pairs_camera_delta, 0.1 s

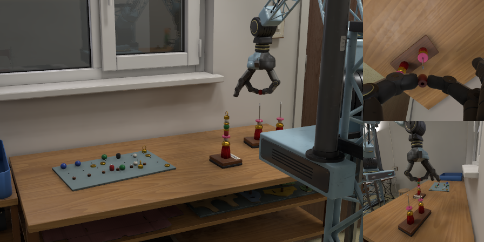R 333 -117 1973, 0 97 26, -92 -11 39, 12, tips 0 -20 157, 30 95 176, 0 15 159, -30 108 170. Base. Camera 629, 0 -97 -26

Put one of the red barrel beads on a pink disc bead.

position x=-1 y=+6 z=+2 grip=-12 thumb thumb_x=+0 thumb_y=+3 thumb_z=-2 index index_x=+0 index_y=+0 index_z=+0 middle middle_x=+0 middle_y=-7 middle_z=-3 ring ring_x=+0 ring_y=+0 ring_z=+0 | base forward=+0 left=+0 turn_left=+0.0
